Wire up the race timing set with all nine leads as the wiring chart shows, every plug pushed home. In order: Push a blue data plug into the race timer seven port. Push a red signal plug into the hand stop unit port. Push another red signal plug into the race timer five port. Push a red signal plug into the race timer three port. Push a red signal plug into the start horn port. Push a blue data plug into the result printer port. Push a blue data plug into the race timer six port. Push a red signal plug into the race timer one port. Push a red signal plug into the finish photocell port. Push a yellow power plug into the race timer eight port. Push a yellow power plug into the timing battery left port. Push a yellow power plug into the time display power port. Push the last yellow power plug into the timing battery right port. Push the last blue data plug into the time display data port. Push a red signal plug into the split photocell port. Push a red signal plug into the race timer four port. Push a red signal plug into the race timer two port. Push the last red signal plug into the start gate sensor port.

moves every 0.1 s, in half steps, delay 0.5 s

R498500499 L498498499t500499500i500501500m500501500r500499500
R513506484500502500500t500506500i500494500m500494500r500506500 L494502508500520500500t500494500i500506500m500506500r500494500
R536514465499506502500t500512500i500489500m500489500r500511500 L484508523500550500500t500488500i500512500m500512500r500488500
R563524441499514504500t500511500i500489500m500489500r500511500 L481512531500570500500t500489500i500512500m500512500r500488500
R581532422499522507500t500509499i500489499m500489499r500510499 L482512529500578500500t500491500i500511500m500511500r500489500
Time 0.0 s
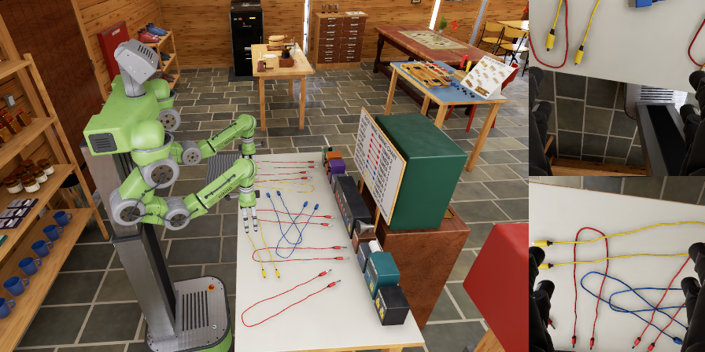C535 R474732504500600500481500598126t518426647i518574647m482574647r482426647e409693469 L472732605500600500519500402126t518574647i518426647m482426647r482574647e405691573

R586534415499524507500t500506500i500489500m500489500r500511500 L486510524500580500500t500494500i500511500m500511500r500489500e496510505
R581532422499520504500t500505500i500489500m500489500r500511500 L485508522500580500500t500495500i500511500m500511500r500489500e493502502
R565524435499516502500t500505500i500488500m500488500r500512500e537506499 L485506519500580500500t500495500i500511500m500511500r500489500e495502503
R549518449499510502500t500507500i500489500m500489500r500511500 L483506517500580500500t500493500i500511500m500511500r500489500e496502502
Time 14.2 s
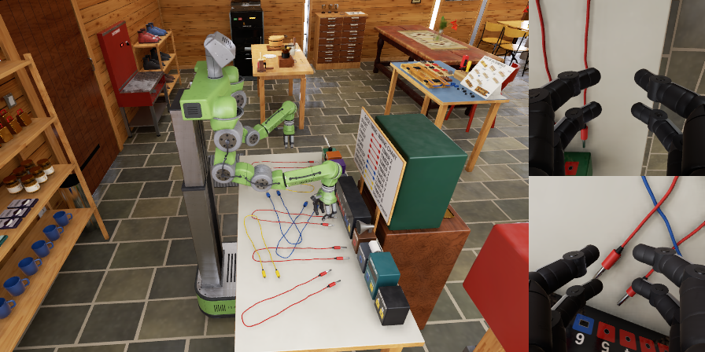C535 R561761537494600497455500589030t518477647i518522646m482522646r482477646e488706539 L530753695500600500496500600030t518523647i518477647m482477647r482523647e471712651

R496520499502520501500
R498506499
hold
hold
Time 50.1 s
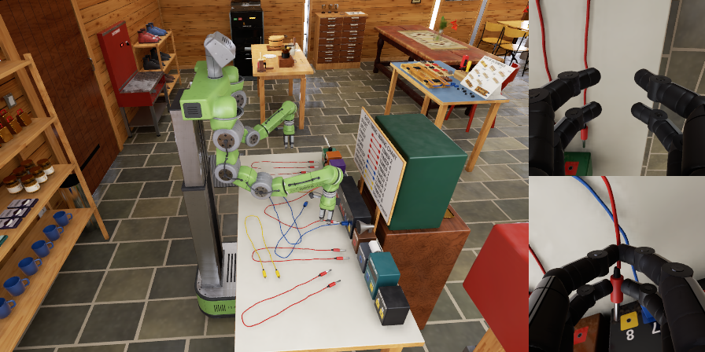C535 R563759532498600500523501597000t518497647i518506647m482511645r482489645e489713538 L530753695500600500496500600030t518523647i518477647m482477647r482523647e471713651

hold
hold
hold
hold
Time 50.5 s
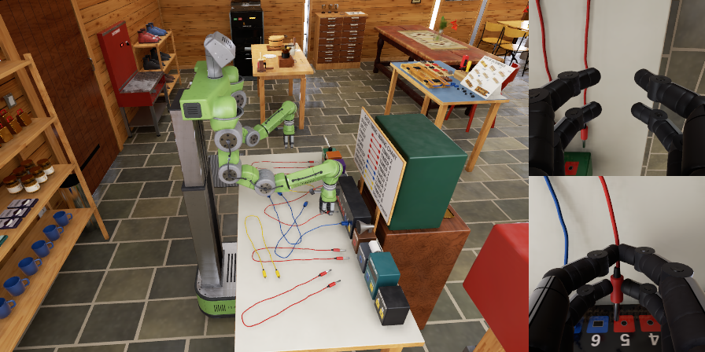C535 R566764546496600500496500600000t518497647i518506647m482511645r482489645e492713541 L530753695500600500496500600030t518523647i518477647m482477647r482523647e471713651

hold
R513502500500498500500
R523502500499496502500
R521500499
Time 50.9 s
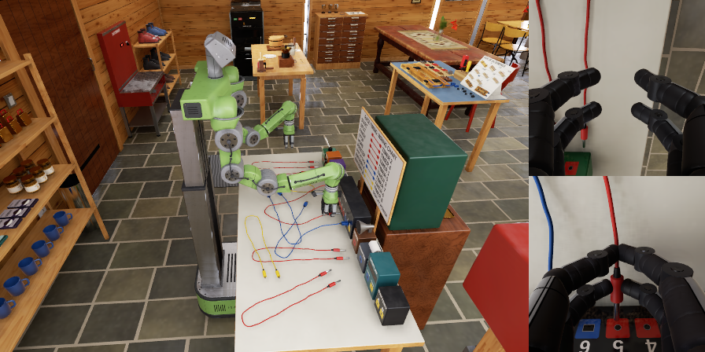C535 R569767547497600500495500600000t518497647i518506647m482511645r482489645e494714542 L530753695500600500496500600030t518523647i518477647m482477647r482523647e471713651

R514500498500498500500
R511498499
R510496500
hold
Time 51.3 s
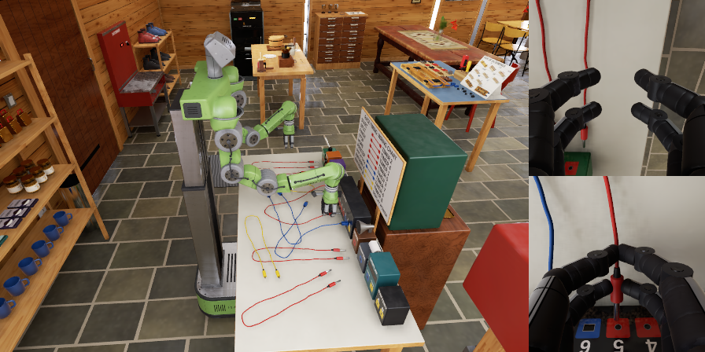C535 R570768547497600500495500600000t518497647i518506647m482511645r482489645e495714542 L530753695500600500496500600030t518523647i518477647m482477647r482523647e471713651

hold
hold
R508498499
R518498499
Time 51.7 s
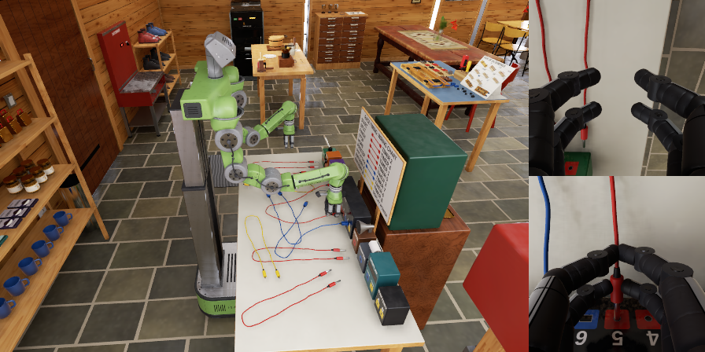C535 R574768547497600500493500600000t518497647i518506647m482511645r482489645e499712542 L530753695500600500496500600030t518523647i518477647m482477647r482523647e471713651

R521498499
R527498499t500534474
R530498498
R526498500
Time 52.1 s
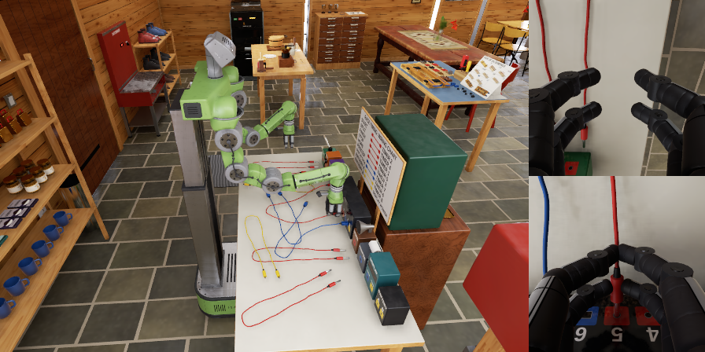C535 R575768547497600500493500600000t518497647i518506647m482511645r482489645e500712542 L530753695500600500496500600030t518523647i518477647m482477647r482523647e471713651

R527498499
R525498497
R522498498
R520498498
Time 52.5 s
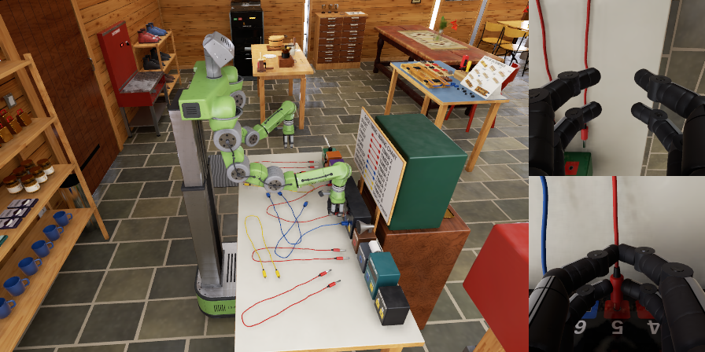C535 R577767547496600500494500600000t518498647i518506647m482511645r482489645e503710542 L530753695500600500496500600030t518523647i518477647m482477647r482523647e471713651

R521498499
hold
hold
R507498498
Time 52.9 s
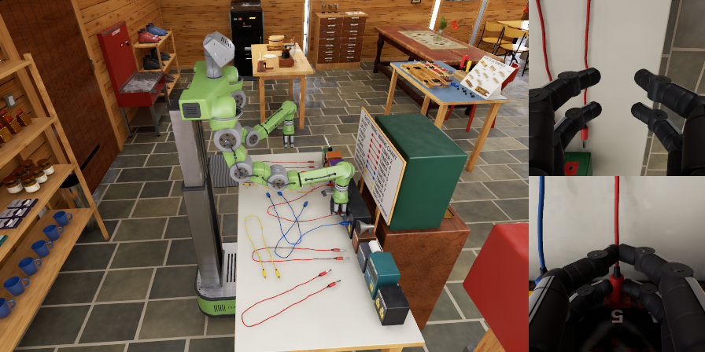C535 R580767547496600500494500600000t519498646i518506647m482511645r482488645e507709542 L530753695500600500496500600030t518523647i518477647m482477647r482523647e471713651

R494498498
R496500499
R496500499
hold
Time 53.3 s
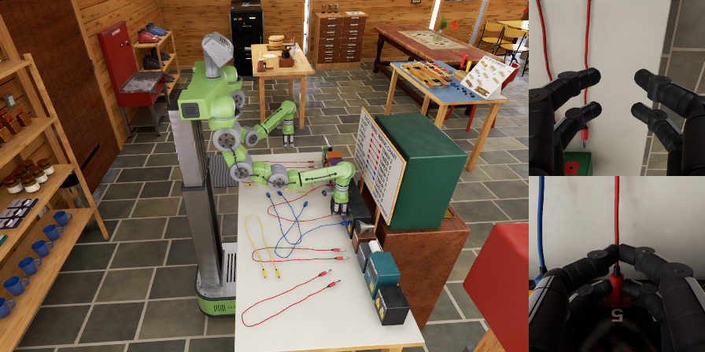C535 R580767547496600500494500600000t519498646i518506647m482511645r482489645e507708542 L529753695500600500496500600030t518523647i518477647m482477647r482523647e471713651

hold
hold
hold
hold
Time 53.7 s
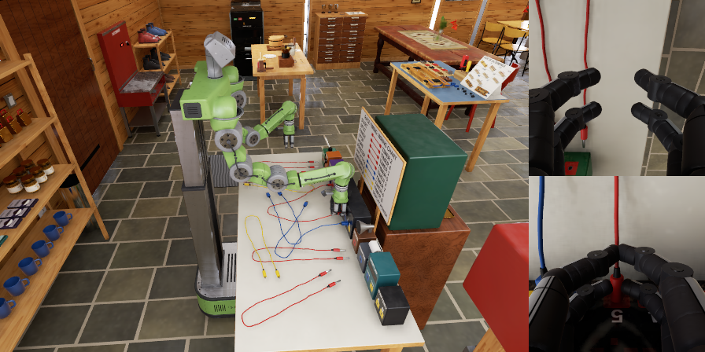C535 R580767547496600500494500600000t518498646i518506647m482511645r482489645e505709542 L531753695499600500496500600030t518523647i518477647m482477647r482523647e471713651

R496500499
hold
hold
R497500497t500530478i500456464m500460472r500540472
R500500497t500512491i500476484m500478488r500522488
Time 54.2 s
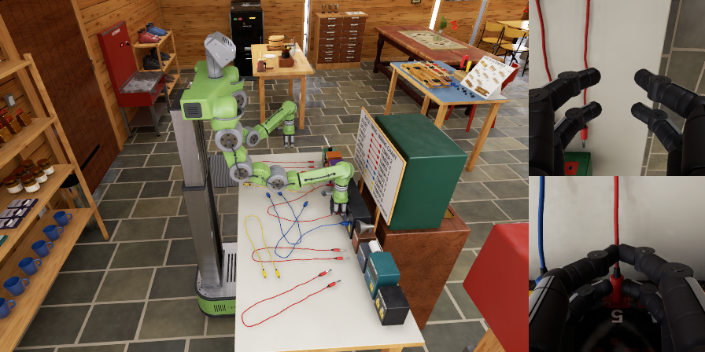C535 R580767547497600500493500600000t518498646i518506648m482511645r482489645e505710542 L530753695500600500496500600030t518523647i518477647m482477647r482523647e471713651

Rt500488499i500505497m500502499r500498499
Rt500480500i500517499m500512501r500489501
Rt500481501m500513502r500487502
R500496500t500488501m500513502r500488502
R500492500t500497501m500505501r500495501
R497486497m500501500r500499500
R491470492t500501500m500498500r500501500
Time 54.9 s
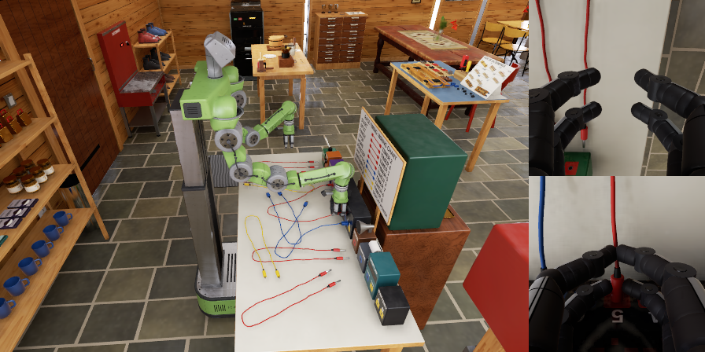C535 R580767547497600500493500600000t518492645i518506645m482513645r482487645e505709542 L530753695500600500496500600030t518523647i518477647m482477647r482523647e471713651

R484456479
R474460440500502500500r500501500
R467472404500506503500
R463488380500508503500
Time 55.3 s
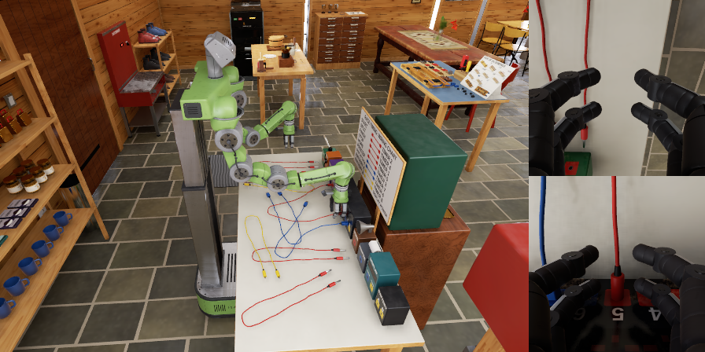C535 R580766547497600500493500600030t518477647i518523646m482525647r482476647e505709542 L530753695500600500496500600030t518523647i518477647m482477647r482523647e471713651

R465500372499510504500
R466506370499512504500
R468508374499512504500
R469514388499508504500
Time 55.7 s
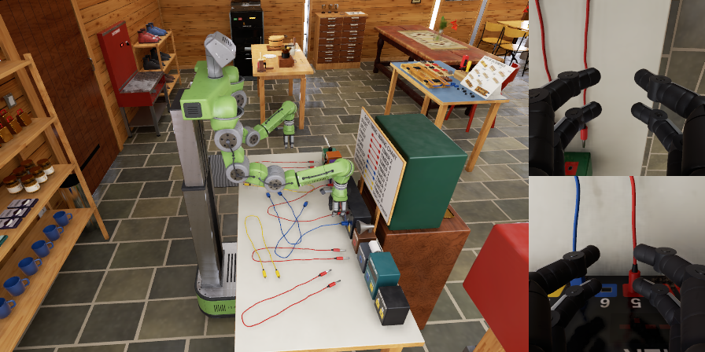C535 R577759539497600500494500600030t518477647i518523646m482523647r482476647e503708540 L530753695500600500496500600030t518523647i518477647m482477647r482523647e471713651

R476522406500506503500
R483532438499504502500
R489536468
R495524491
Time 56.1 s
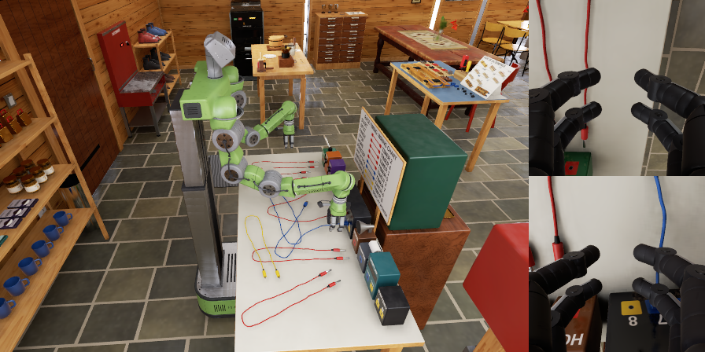C535 R569759513495600501502500600030t518477647i518523646m482523647r482477647e498708531 L530753695500600500496500600030t518523647i518477647m482477647r482523647e471713651

R498508499
hold
hold
hold
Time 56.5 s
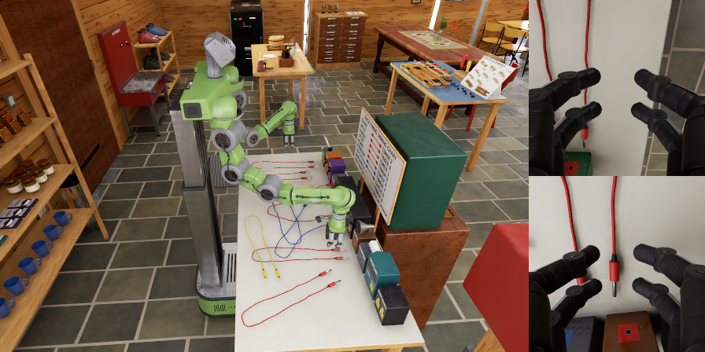C535 R565765496493600501506499600030t518477647i518523646m482523647r482477647e498709523 L530753694500600500496500600030t518523647i518477647m482477647r482523647e471713651

hold
hold
R499498502
hold
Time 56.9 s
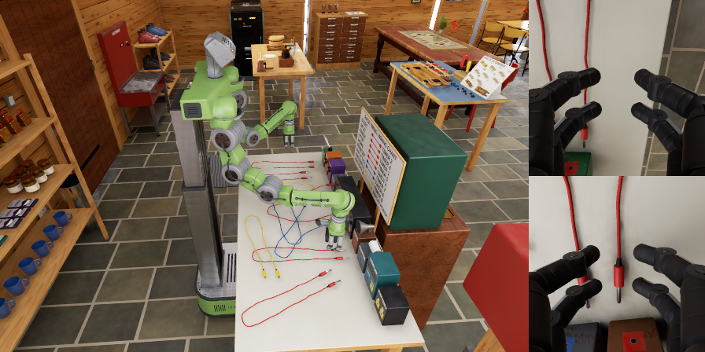C535 R565767495493600500506500600030t518477647i518523646m482523647r482477647e498710523 L530753695500600500496500600030t518523647i518477647m482477647r482523647e471713651

hold
R500498500
hold
R499510502500502500500t500505500i500495500m500494500r500505500
R497530503500504500500
R500540503500504500500t500505500m500494500r500505500
R500536500t500505500i500495500m500494500r500505500
R500526500t500505500i500495500m500494500r500505500
R497518500t500505500m500494500r500505500
